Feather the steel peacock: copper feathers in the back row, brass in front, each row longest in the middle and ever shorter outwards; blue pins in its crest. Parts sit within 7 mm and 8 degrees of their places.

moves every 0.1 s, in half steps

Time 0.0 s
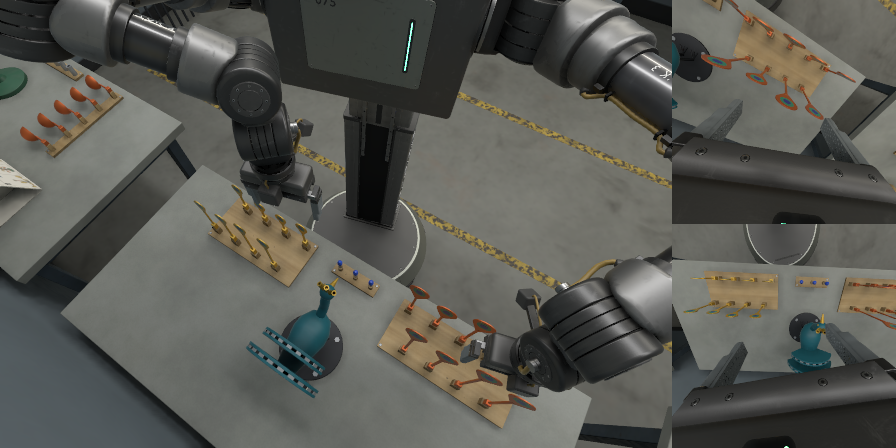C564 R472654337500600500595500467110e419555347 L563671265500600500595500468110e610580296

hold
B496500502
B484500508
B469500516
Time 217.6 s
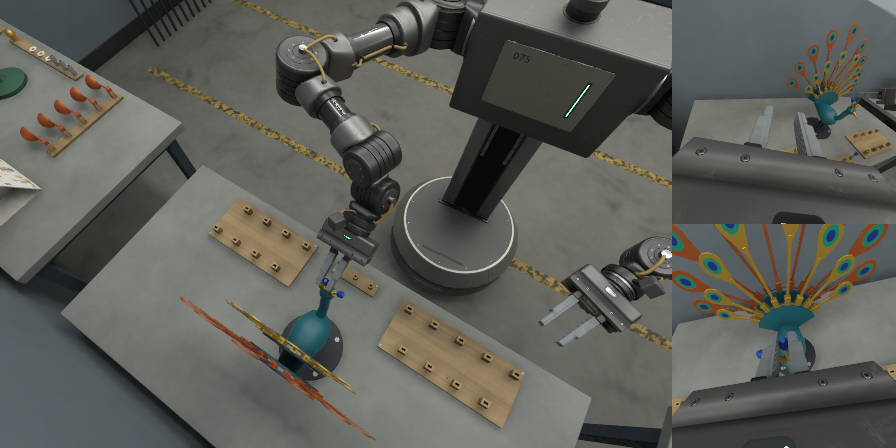C564 R487683306451552430417498556013e480630399 L587669278417520449447500585030e707639297

R500520500
R500514500
hold
hold
R499502502500500500510
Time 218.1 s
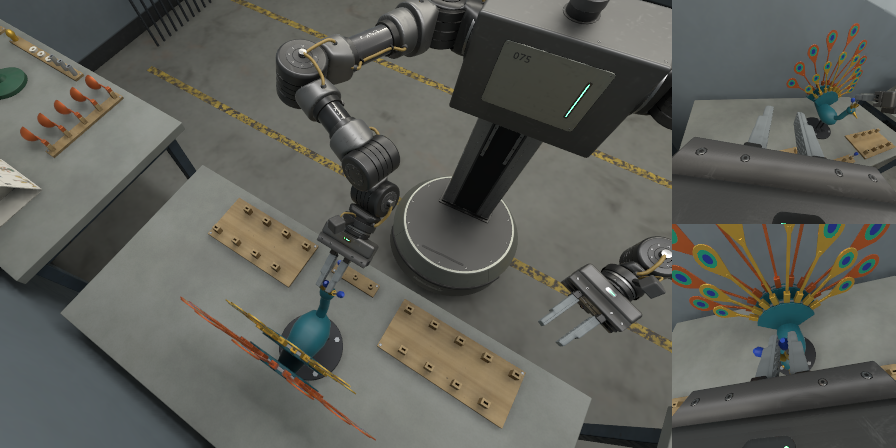C564 R487686306451552430417498556013e479632398 L587669278417520449447500585030e707639297

R499502502500500500509
hold
R500502500
R500498500
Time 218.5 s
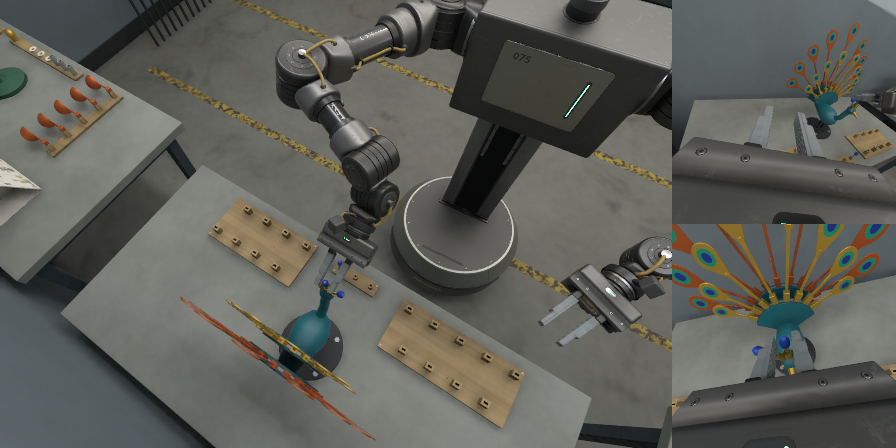C564 R487686306451552430417498556022e479632399 L587669278417521449447500585030e707639297

R506494508
R510488515
R516480523
R517476530e506464502
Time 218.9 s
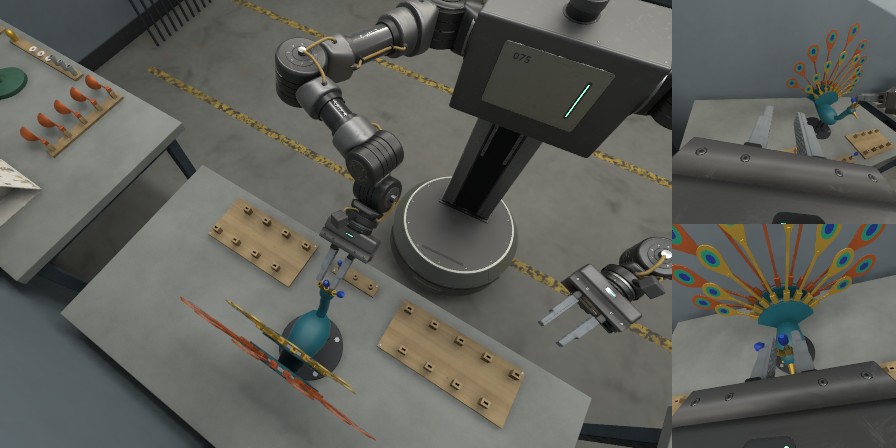C564 R488684309451552430417498556022e479630399 L587669278417520449447500585030e707639297

R504482537496498499500e494460521
R486490542492496498508
R461506556488492497500
R445520570487490496500
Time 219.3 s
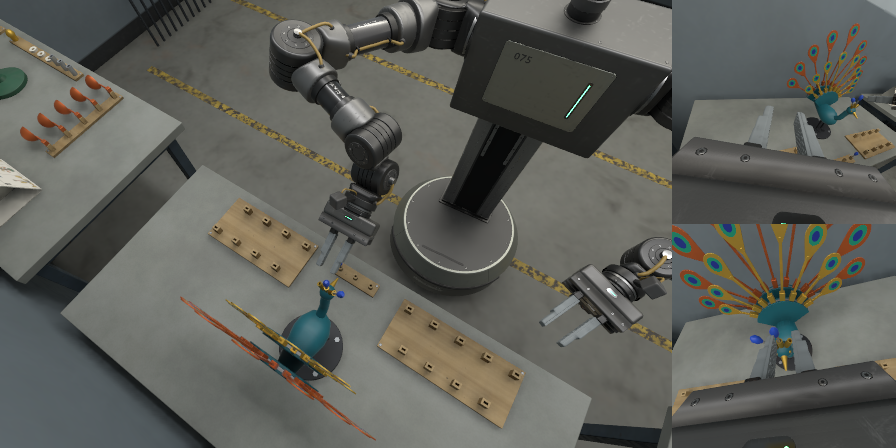C564 R487682316453549427416501554029e475627408 L587669278417520449448500585030e707639297

R435536581488490497500
R440546587488492499500
R450560590490494499500
R460568588
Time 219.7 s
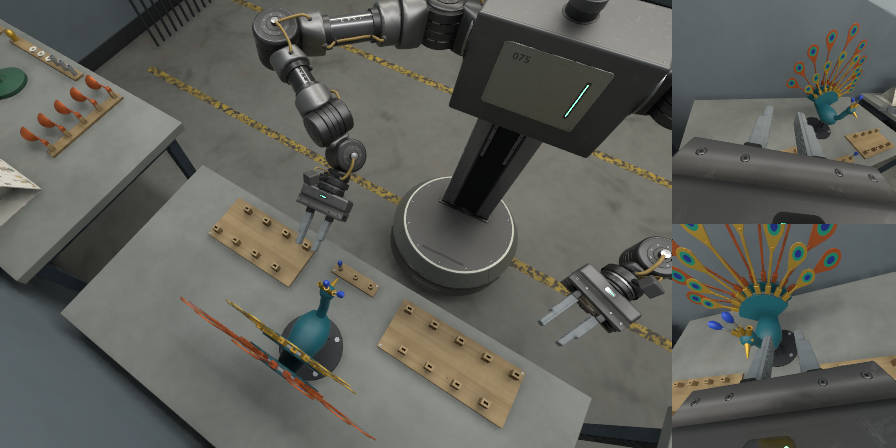C564 R477689331458545421413506550030e464642438 L586669278417521449448500585030e707639297

R476582583e496566609
R494590573498500499500e503562576
R514600560500502500500
R531602544504504501500
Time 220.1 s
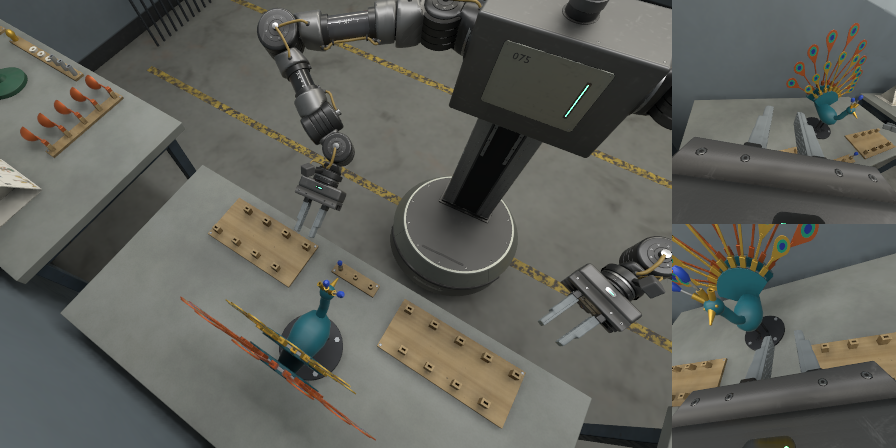C564 R474708347458544420413507549030e464654455 L587669278417520449448500585030e707639297

R549602524506506502500
R562598507506508502500
R571592491508508502500
R572584481508506502500e552616407
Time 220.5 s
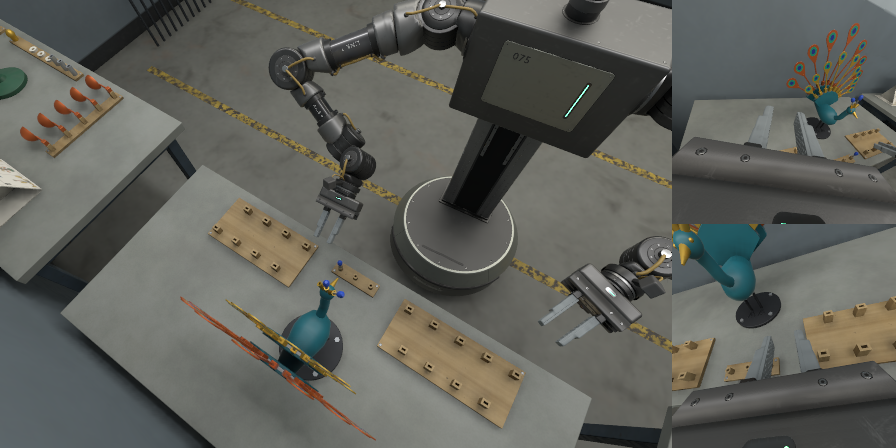C564 R485727350455547425415504553030e469674446 L587669278417521449447500585030e707639297

R563566474507506504500e555598410
R553554474506506502500e553578424
R535538473504504501500e541550445
R516528473
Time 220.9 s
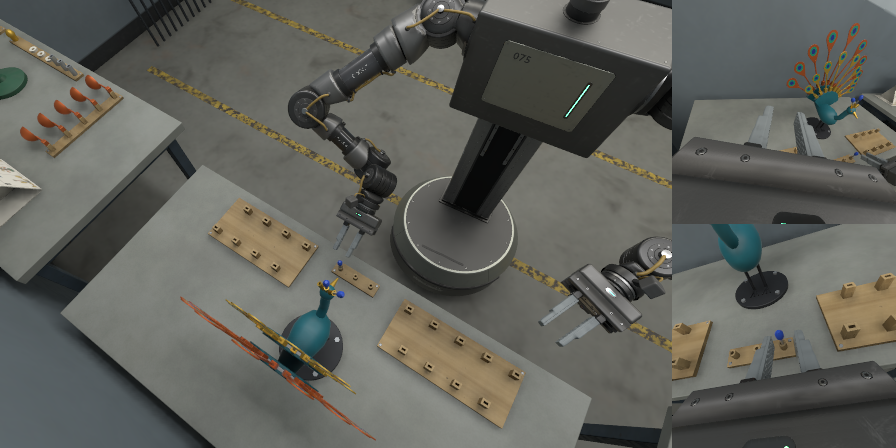C564 R496739345452550428417501556030e478690431 L587669278417521449447500585030e707639297

R496522472
R483522470
R480518474
R487512482500500500500
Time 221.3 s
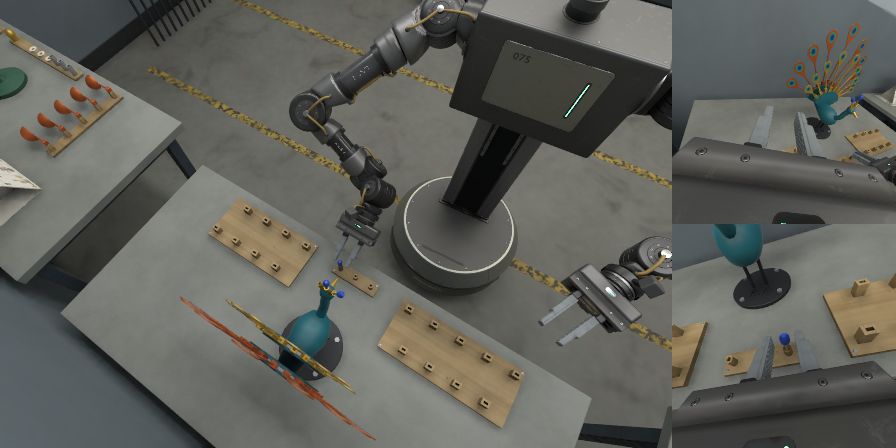C564 R494743339451550428418500557030e478690430 L587669278417521449447500585030e707639297

R494506490
hold
hold
hold
R500498500500500500479
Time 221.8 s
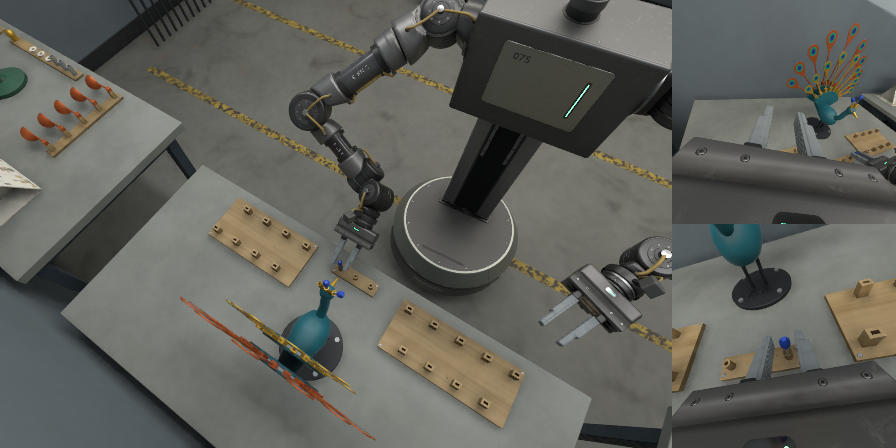C564 R493744338451550428417500556030e478690430 L587669278417520449447500585030e707639297

hold
hold
hold
hold
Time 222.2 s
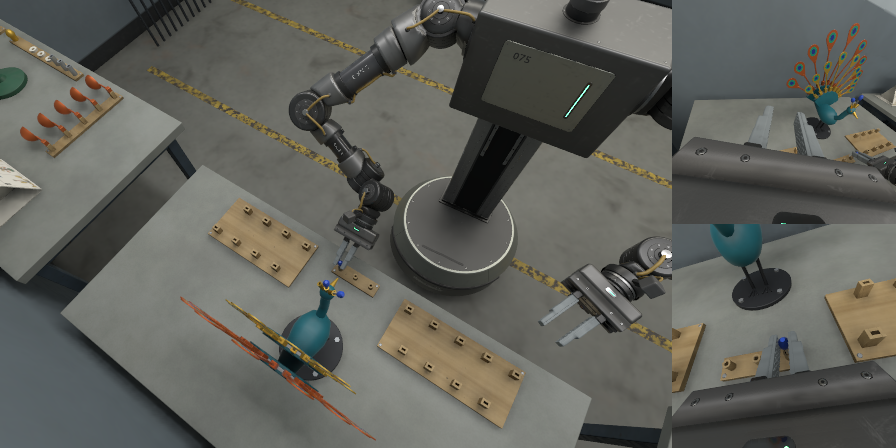C564 R493744338451550428417500556013e478690430 L587669278417520449447500585030e707639297

hold
R500500500500500500496
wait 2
R499494502
R499488502
R500478500
R500474500
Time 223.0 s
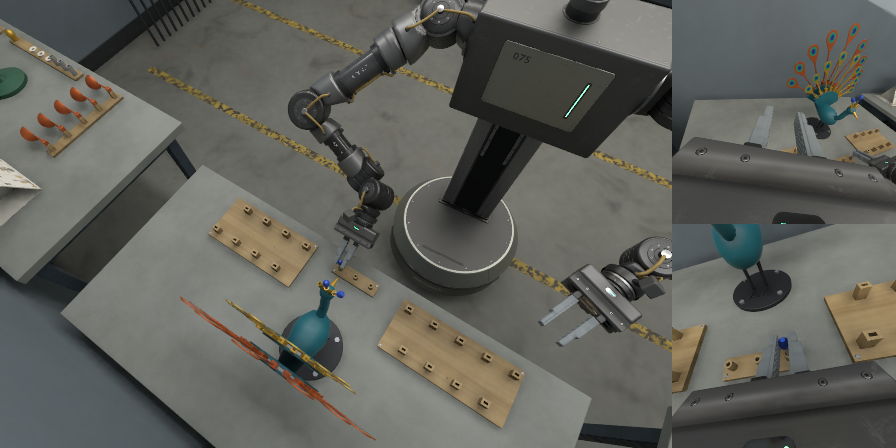C564 R493742338451550429417500556013e477689430 L587669278417520449447500585030e707639297

R500474500
R500480500
hold
R500496500
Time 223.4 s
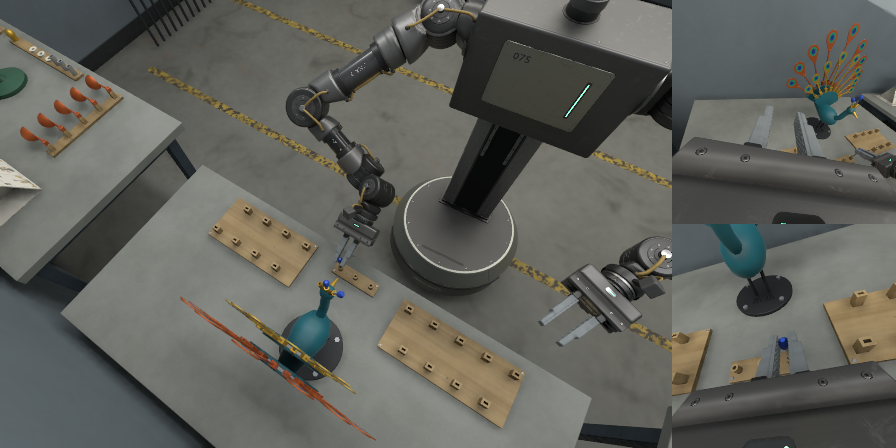C564 R493738338451550429417500556013e476687431 L587669278417520449447500585030e707639297

hold
hold
R495494495
R491484489498500499500
R484470485493500494500
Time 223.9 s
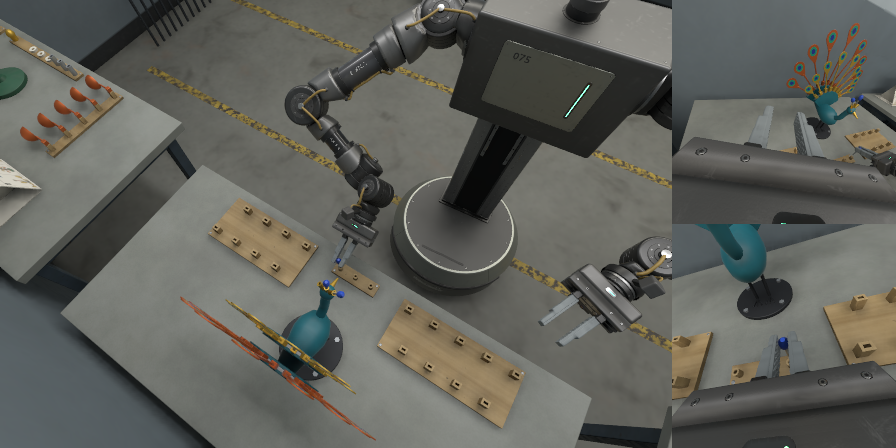C564 R492737337451550428418500557013e476686431 L587669278417520449447500585030e707639297

R478454481489498488500
R473436478484498485500
R472422475483496481500
R473412471481498478500e473446528
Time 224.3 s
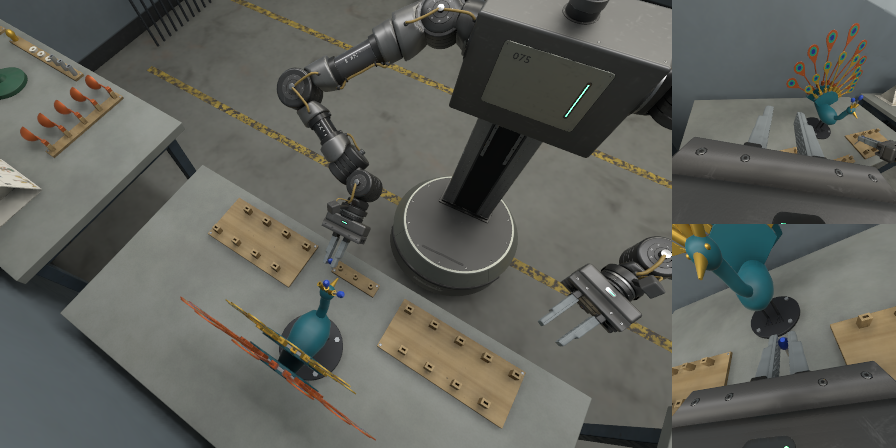C564 R487723332457546422418516555013e472681438 L587669278417520449447500585030e707639297

R473408470484498477500e475440516
R476406466484498475500e478442504
R477404464484498475500e482444497
R477406462486500475500
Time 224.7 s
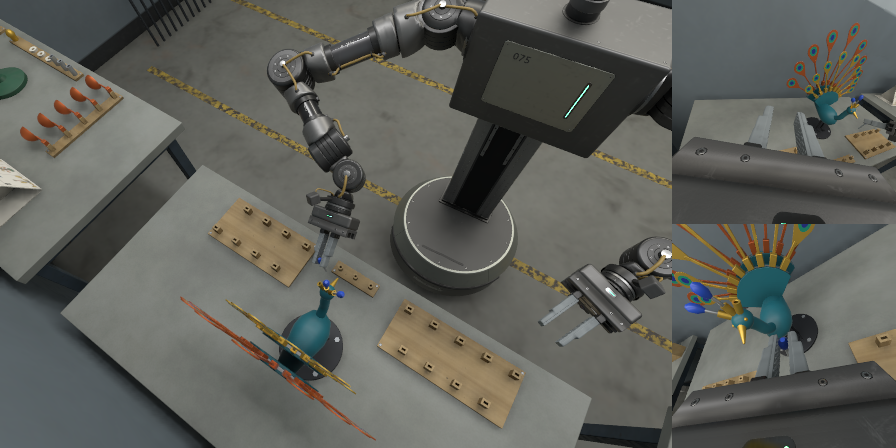C564 R482705325466543417421535551013e468670440 L587669278417520449447500585030e707639297

R476408460488500476500
R479414459490500476500
R482422460492500477500
R486438463493502481500
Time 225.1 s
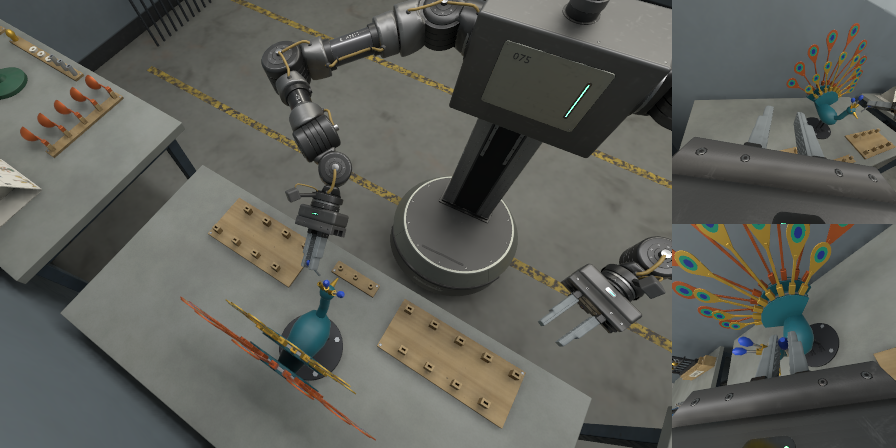C564 R478688318472543414428550548013e466661436 L587669278417520449447500585030e707639297

R491454466494502486500
R498472472
R500486479499500496500
R501494488
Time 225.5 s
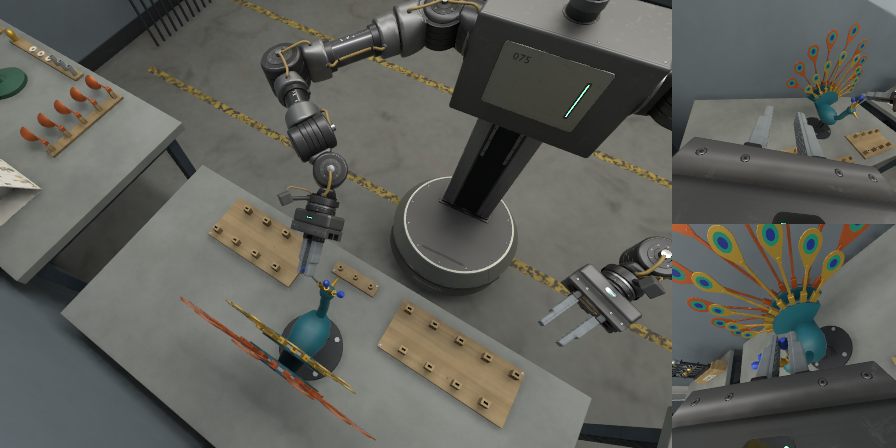C564 R477683313474542413431555547013e466659431 L587669278417520449447500585030e707639297

hold
hold
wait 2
R504502501501500502500
R506502502501500504500
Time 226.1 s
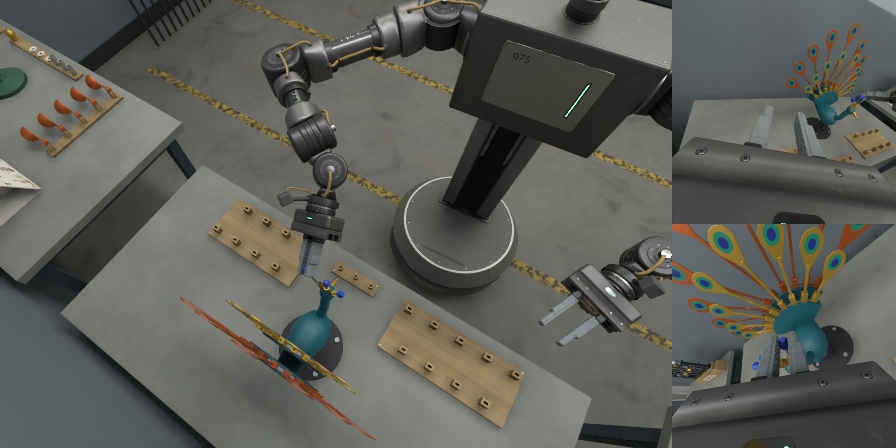C564 R477683312474542413431555547013e467659431 L587669278417520449447500585030e707639297

R508506500
R507510498
R508516494
R510518493
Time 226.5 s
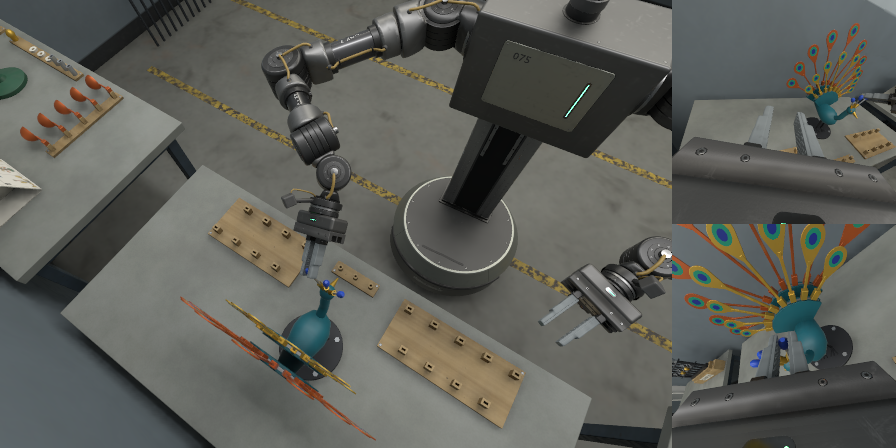C564 R479685312473542413430553548013e467660430 L587669278417520449447500585030e707639297

R510516494
R507512496
hold
hold
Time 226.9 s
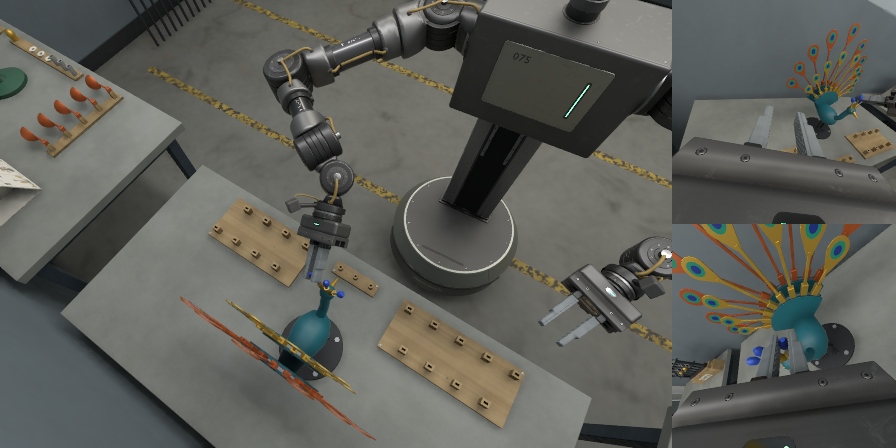C564 R480688311473542413430553548013e467662429 L587669278417520449447500585030e707639297

R502502501502500501510
R502502501502500501509
hold
hold
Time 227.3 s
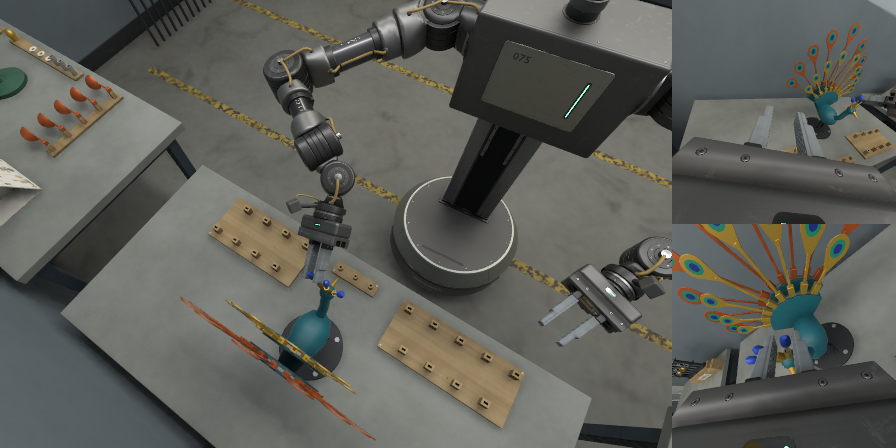C564 R480688311473543414430553548022e468662429 L587669278417520449447500585030e707639297

R499498502
R502494509
R505488520
R509482536
